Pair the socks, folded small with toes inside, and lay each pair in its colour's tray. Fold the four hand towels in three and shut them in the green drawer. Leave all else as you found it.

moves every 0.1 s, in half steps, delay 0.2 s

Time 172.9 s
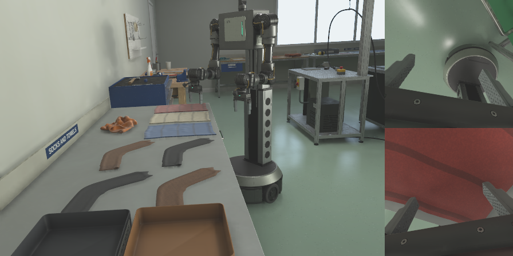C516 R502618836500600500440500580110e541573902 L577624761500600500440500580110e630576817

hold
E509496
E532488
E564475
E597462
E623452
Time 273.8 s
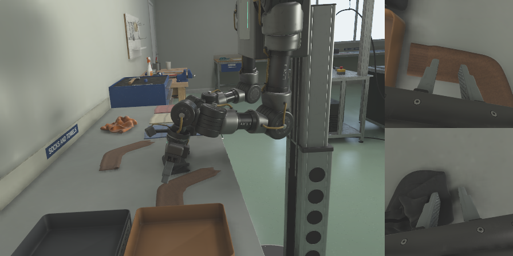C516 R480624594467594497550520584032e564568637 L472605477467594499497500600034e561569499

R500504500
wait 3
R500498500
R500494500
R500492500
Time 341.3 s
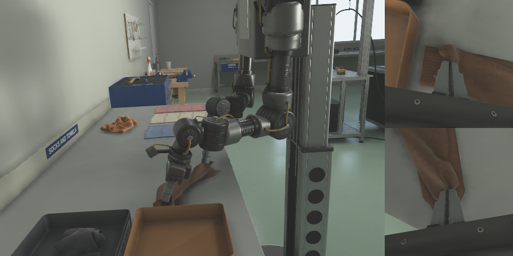C516 R506618535473594478436500577004e555569613 L473618466465594499495500600004e562569499

R514520494502500496500 L512520494500500496500
R508512496502500498500 L508512496500500498500
L504506498500500498500
hold
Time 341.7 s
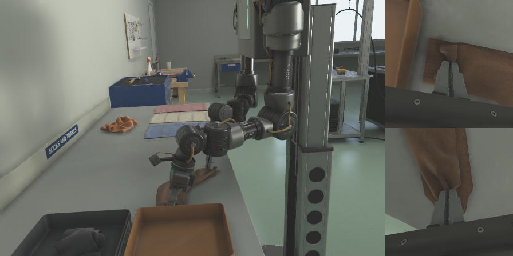C516 R509623533476595480437500577004e559569609 L476623464468595499495500600004e563569497

hold
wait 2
R500502500 L500502500
R500504500 L498502500
R500504500 L498504502
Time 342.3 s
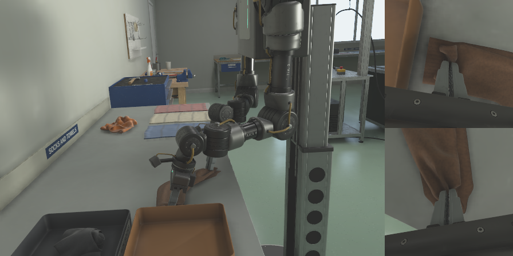C516 R509623533476595480437500577004e559569609 L476623464469595499495500600004e563569497

R500504500
L500504500
R500504498
R498504498
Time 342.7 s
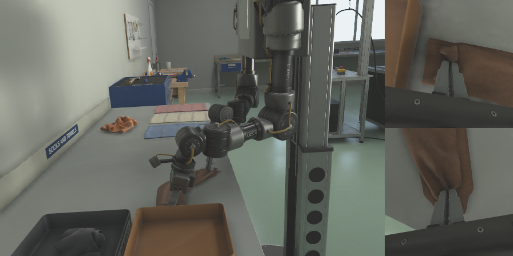C516 R509624533476595480437500577004e559569609 L476624464469595499495500600004e563569496

hold
hold
R500502500 L498502500
hold
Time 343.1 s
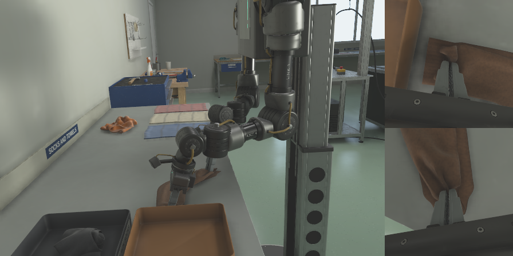C516 R509624533476595480437500577004e560569608 L476624464469595499495500600004e563569496

hold
L500502500
hold
R500502500500500500509 L500502500500500500509
L500502496
R500502500500500500519 L500502492500500500519
L500502488
R500502500500500500510 L500500488500500500512
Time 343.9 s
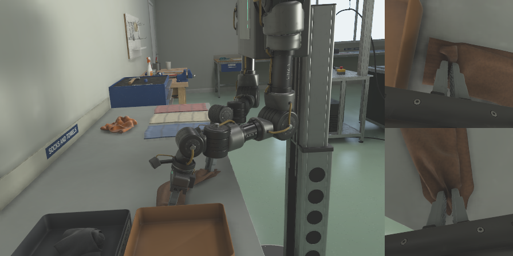C516 R509624533476595480437500577018e560569608 L476624464469595499495500600013e563569496

L500500488
R500504500 L500500490
L500500492
hold
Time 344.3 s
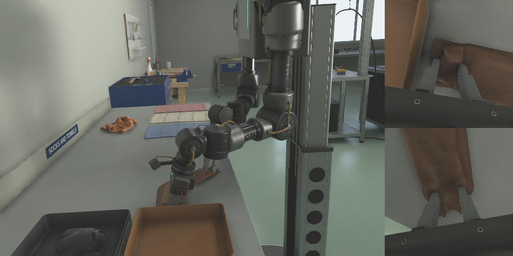C516 R509624533476595480437500577032e560569608 L476624461469595499495500600032e562569497

hold
hold
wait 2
Le506500478
Le510502460
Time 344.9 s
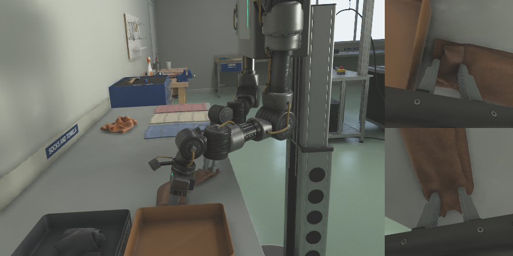C516 R509624533476595480437500577032e560569608 L476624461469595499495500600032e561569497

Le510502452
Le506502452
L498500500e504500448
Le504498444
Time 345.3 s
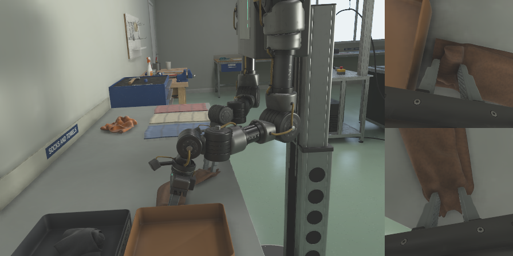C516 R509624533476595480437500577032e560569608 L476624460469595498495500600032e563570490

Le504494440
Le502492436
Le500490430
Le499486426
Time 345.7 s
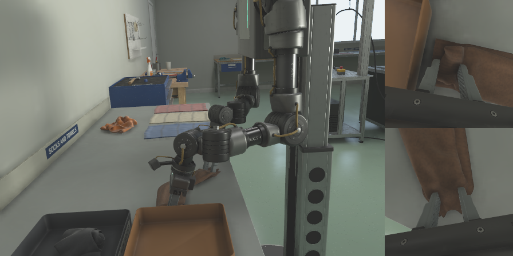C516 R509624533476595480437500577032e560569608 L476624460469595498495500600032e565569478

Le497482424
Le493478422
Le489474418
Le487468418
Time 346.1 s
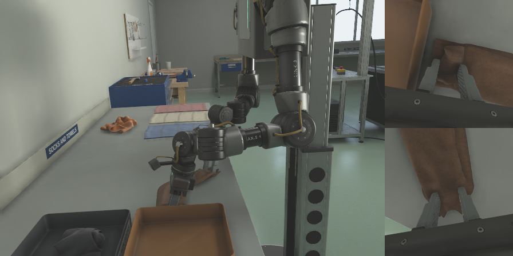C516 R509624533476595480437500577032e560569608 L476624460469595498495500600032e565566463

Le483464420
Le477460422
L498500502e473458426
Le468454428
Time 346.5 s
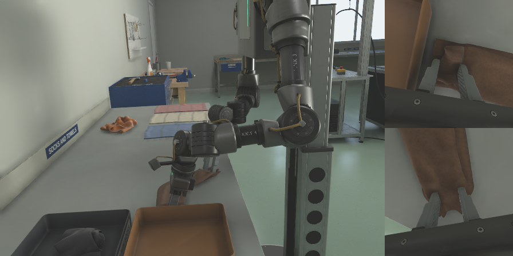C516 R509624533476595480437500577032e560569608 L476624460469595498495500600032e562560447

Le464454434
Le462452440
R500498500 L500496500e464454450
R500480500 L500478498e474466466
